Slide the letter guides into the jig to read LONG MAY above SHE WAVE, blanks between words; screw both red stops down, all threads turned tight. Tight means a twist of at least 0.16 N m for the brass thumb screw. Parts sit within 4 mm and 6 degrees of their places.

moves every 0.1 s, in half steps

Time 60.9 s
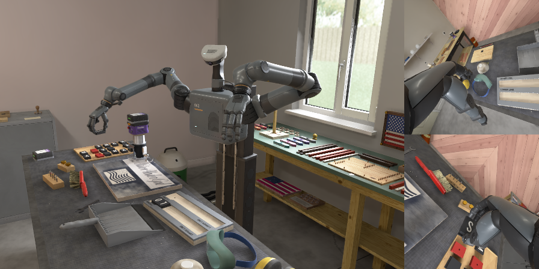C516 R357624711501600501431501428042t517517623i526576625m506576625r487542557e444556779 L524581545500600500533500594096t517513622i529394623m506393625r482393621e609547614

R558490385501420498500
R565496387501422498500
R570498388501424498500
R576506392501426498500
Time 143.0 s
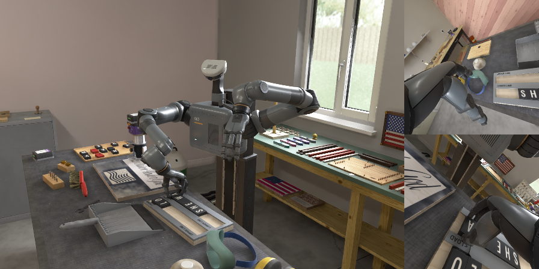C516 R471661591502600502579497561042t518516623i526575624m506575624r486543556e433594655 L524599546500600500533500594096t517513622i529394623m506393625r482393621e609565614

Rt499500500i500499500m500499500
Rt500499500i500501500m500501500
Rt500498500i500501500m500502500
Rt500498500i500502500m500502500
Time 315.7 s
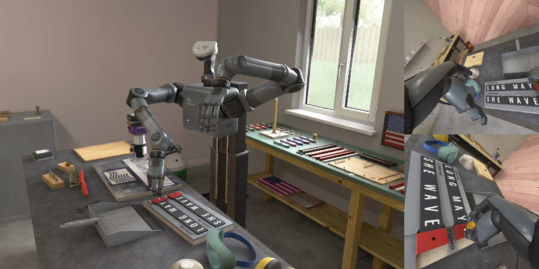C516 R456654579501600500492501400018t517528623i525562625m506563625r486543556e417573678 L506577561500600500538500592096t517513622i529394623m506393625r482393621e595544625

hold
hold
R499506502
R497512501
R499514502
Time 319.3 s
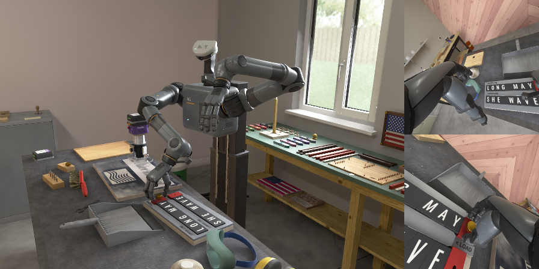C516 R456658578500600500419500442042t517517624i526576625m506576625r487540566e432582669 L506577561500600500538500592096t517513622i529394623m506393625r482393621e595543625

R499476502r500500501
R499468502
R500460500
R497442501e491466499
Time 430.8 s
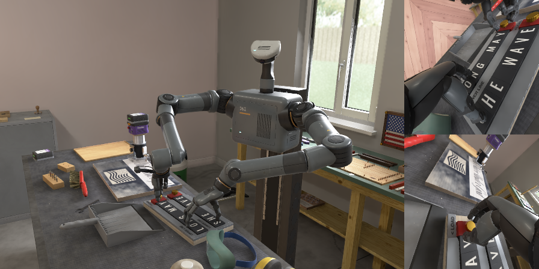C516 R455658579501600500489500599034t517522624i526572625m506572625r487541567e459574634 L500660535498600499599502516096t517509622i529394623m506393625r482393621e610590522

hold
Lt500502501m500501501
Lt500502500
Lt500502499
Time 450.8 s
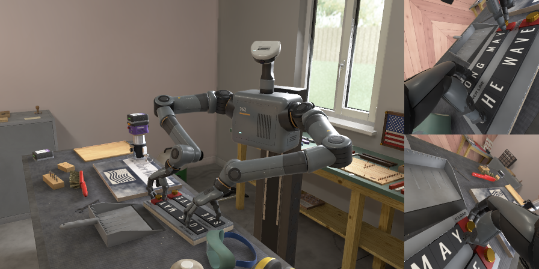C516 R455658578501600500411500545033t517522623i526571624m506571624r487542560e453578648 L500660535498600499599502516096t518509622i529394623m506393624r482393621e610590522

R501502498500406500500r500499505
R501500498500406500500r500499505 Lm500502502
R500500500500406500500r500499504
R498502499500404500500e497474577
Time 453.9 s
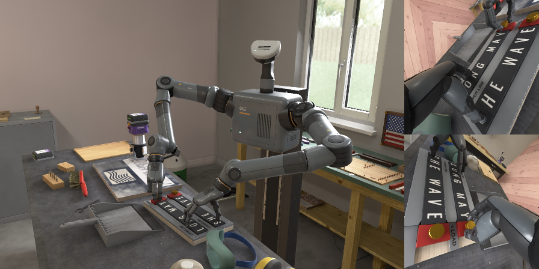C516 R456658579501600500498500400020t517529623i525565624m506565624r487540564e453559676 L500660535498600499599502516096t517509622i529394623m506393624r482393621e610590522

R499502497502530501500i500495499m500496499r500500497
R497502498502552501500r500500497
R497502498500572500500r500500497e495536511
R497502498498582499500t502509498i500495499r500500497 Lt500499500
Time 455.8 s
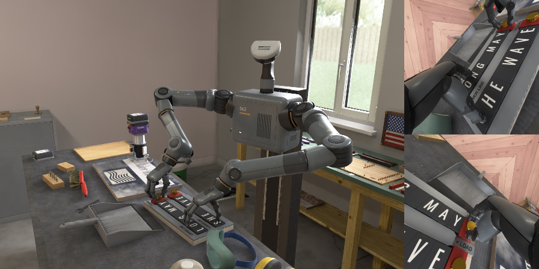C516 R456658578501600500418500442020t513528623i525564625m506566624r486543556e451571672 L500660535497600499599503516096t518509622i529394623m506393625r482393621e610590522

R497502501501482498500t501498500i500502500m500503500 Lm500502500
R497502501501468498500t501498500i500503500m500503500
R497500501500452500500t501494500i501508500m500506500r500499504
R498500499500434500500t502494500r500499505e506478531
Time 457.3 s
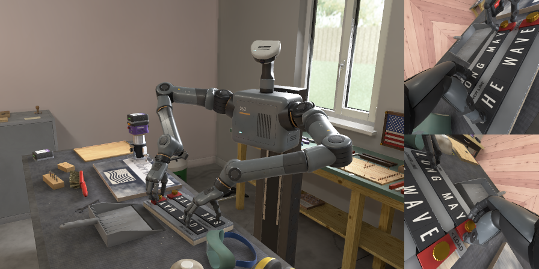C516 R456658579501600500457500410037t517520623i526573624m506573624r487541567e452567680 L500660535498600499599503516096t518509622i529394623m506393625r482393621e610590522

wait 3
Lm500502500
hold
hold
Lt499499500
Rt500504500i500496500m500495500
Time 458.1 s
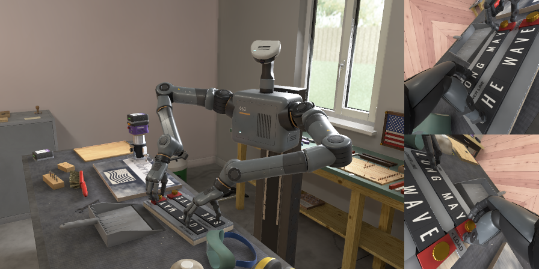C516 R456658579501600500457500410037t517520623i526573624m506573624r487541567e452567680 L500660535498600499599502516096t517509622i529394623m506393624r482393621e610590522

hold
Rt500504500i500496500m500495500 Lm500503502
Rt500503500i500496500m500495500
Rt500503500i500496500m500495500
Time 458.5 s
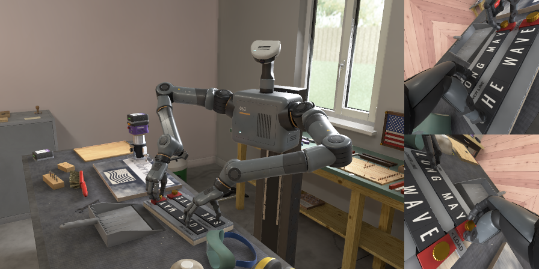C516 R456658579501600500457500410027t517524623i525568624m506567624r487541567e452567680 L500660535498600499599502516096t517509622i529394623m506393625r482393621e610590522

Rt500503500i500496500m500495500 Lt500499500
Rt500503500i500496500m500500499
Rt500503500i500496500m500501500
Rt500504499i500498499m500497499 Lt501500501
Rt502518495i499492497m500489497r500500497
Rt503527490i499487495m500485494
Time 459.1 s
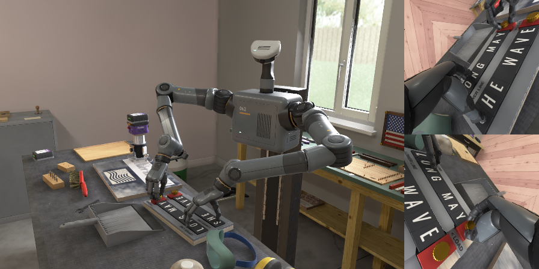C516 R456658579501600500457500410019t517528623i525564624m506564624r487541566e452567680 L500660535498600499599502516096t517509622i529394623m506393625r482393621e610590522

Rr500500497 Lm500502501
Ri499486496r500500497
R498502499500504500500t503526490m500486494r500500497
R498502499500506500500t503527490r500500497
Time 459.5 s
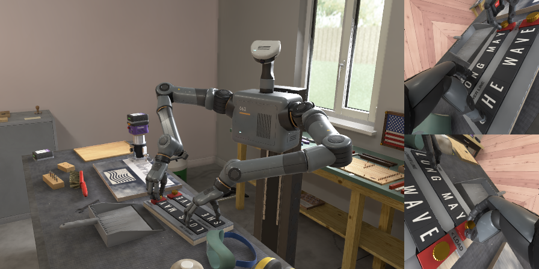C516 R456658579501600500457500410017t517530623i525564624m506563624r487541562e452567680 L500660535498600499599503516096t518509622i529394623m506393625r482393621e610590522

R498502499502508501500i499485495r500500497
R497502498502514501500t505529488i499484494m500484493
R497502498500522500500t506533486i499482494m500482492r500501497 Lm500502500
R497502498500532500500t507535484i499482493m500481491
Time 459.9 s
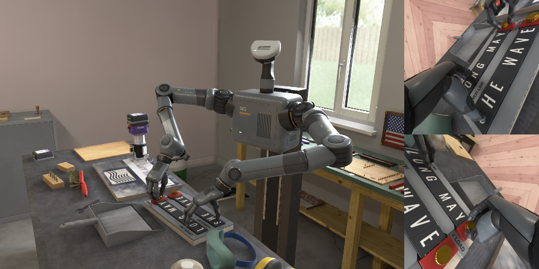C516 R456658579500600500449500414017t515530623i525563624m506563624r487541559e452569679 L500660535498600499599503516096t518509622i529394623m506393625r482393621e610590522

R497502498501542498500
R496502499501548498500r500501499e495506475
R494502501500548500500t509536484 Lm500502501
R496502502502548501500 Lt500499500
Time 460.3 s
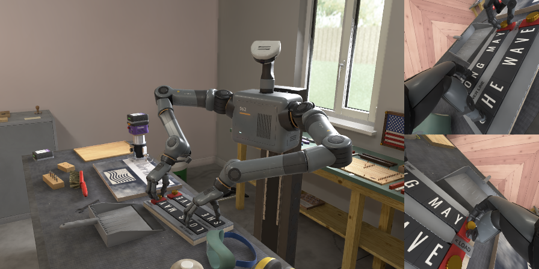C516 R456658578501600500423501436016t512530623i525562624m506563624r486542557e451571674 L500660535498600500599502516096t518508622i529394623m506393624r482393621e610590522

R496502502502550501500t511536484
R496502502502546501500
R496502502500538500500t514536483 Lm500503502
R498502503500528500500e498498477
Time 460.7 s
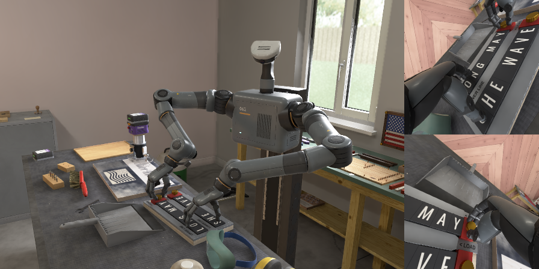C516 R456658578501600500407500462016t510530622i525561624m506564625r486542557e451574667 L500660535498600500599502516096t518508622i529394623m506393624r482393621e610590522

hold
hold
Rt516536483m500480490
hold
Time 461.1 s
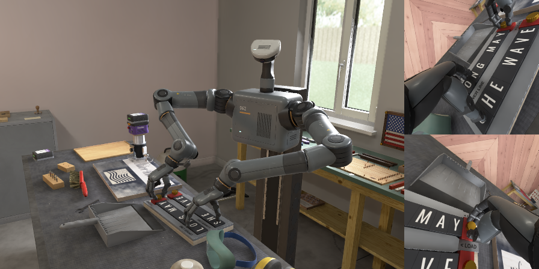C516 R456658578500600500406500467016t511530622i525561624m506564625r486542557e451573665 L500660535498600499599502516096t517509622i529394623m506393625r482393621e610589522

hold
Rt512526491i499489496m500485494
R496502502501504498500t503508498i500497499m500495498
Rt500499500i500501500m500501500
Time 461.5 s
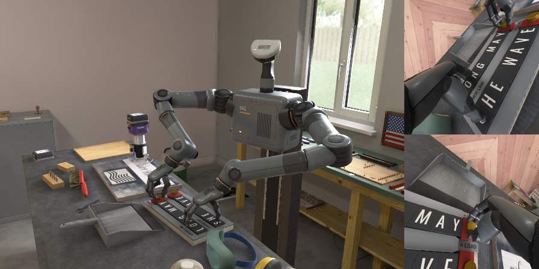C516 R456658578501600500405501468018t511529623i525562624m506564625r486542557e451573665 L500660535498600499599502516096t517509622i529394623m506393625r482393621e610589522

Rt500499500i500501500m500501500
Rt501499500i500502500m500502500
R499502502t501499500i500502500m500502500
Rt502494500i501506500m500506500r500499502
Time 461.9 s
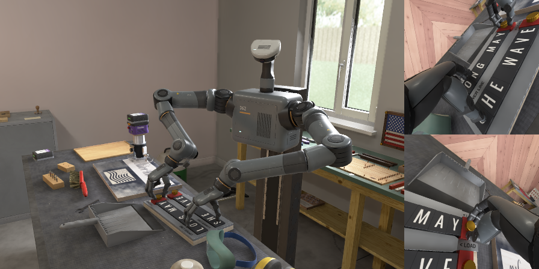C516 R456658579501600500405501469023t511526623i525565624m506567625r486542557e451573665 L500660535498600499599502516096t517509622i529394623m506393625r482393621e610589522

Rt503489500i501514500m500510500r500499505
Rt504491501r500498506
Rt503496501i500505501r500499506 Lm500502500
Rr500499505
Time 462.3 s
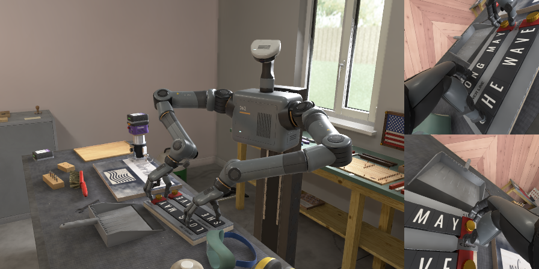C516 R456658579501600500405501469043t515517624i526578624m506576625r487540563e451573666 L500660535498600499599502516096t517509622i529394623m506393625r482393621e610589522

Rt502501500i500498500
hold
Rt501500500r500500501
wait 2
Lm500502502
hold
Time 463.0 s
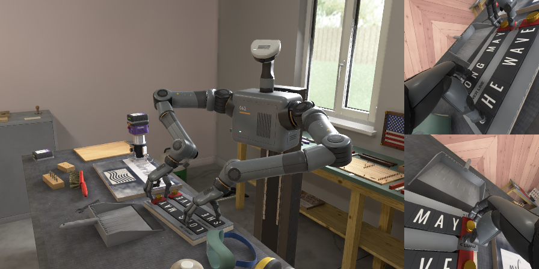C516 R456658579501600500405501469042t517518624i526576624m506576625r487540567e451573665 L500660535498600499599502516096t517509622i529394623m506393624r482393621e609589522

hold
Lm500503501
hold
hold
hold
hold
hold
hold
Lt501499500
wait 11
R498500499 L504512498
R498492499 L504502498
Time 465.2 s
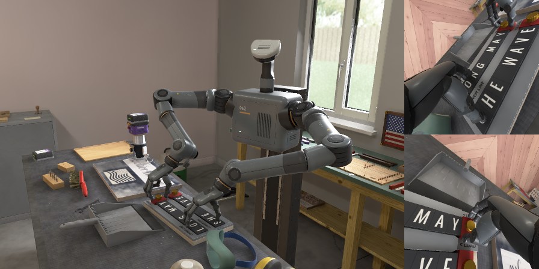C516 R456658579501600500405501469042t517518624i526576624m506576625r487540567e451573665 L500660535498600499599502516096t518509622i529394623m506393625r482393621e610589522

R499476497 L503486499
R499446497 L501450498t500502501
R500418500 L500414500t499503500m500500499
R501410503 L501402503t499503500m500498499
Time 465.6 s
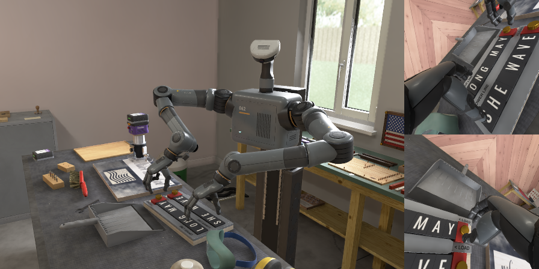C516 R455648578501600500405501469042t517518624i526576624m506576625r487540567e451568668 L500650534500600500599500516096t518510623i529394623m506395625r482393621e611584521

R501422503 L502410504t499503499
R500442500 L500422500
R499462497e505476503 L498438499m500499500
R499478497 L498456499
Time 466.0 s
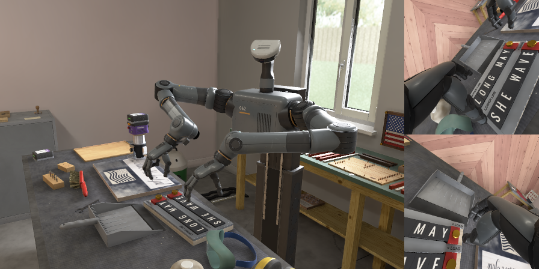C516 R455635578501600500405501469042t517518624i526576624m506576625r487540567e452562671 L500633535500600500599500516096t517513622i529394623m506393625r482393621e612578521

R500492500 L500470500
L500482500
hold
L500500500
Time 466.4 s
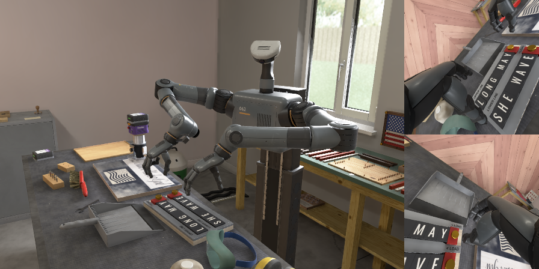C516 R455634579501600500405501469042t517518624i526576624m506576625r487540567e452561671 L500629535500600500599500516096t517513622i529394623m506393625r482393621e612576520

hold
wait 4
R502500501
R502498501
R501498503
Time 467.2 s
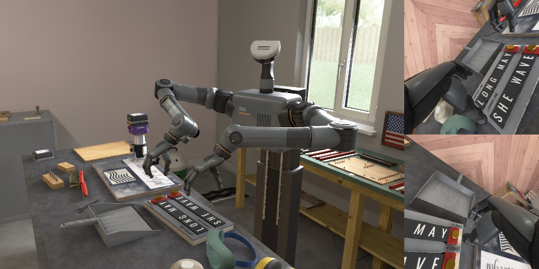C516 R456634579501600500405501469042t517518624i526576624m506576625r487540567e452561671 L500629535500600500599500516096t517513622i529394623m506393625r482393621e612576520

hold
hold
R500500500
hold
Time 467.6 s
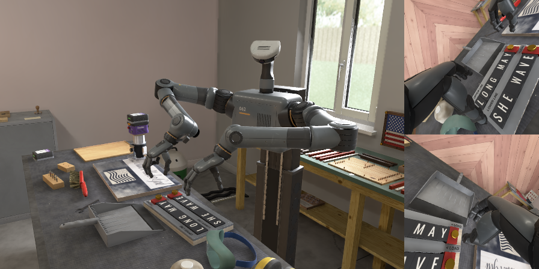C516 R456633579501600500405501469042t517518624i526576624m506576625r487540567e452561672 L500629535500600500599500516096t517513622i529394623m506393625r482393621e612576520

hold
hold
hold
hold
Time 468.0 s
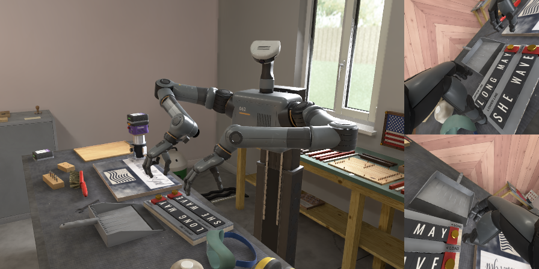C516 R456633579501600500405501469042t517518624i526576624m506576625r487540567e452561672 L500629535500600500599500516096t517513622i529394623m506393625r482393621e612576520

hold
hold
hold
hold
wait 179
done
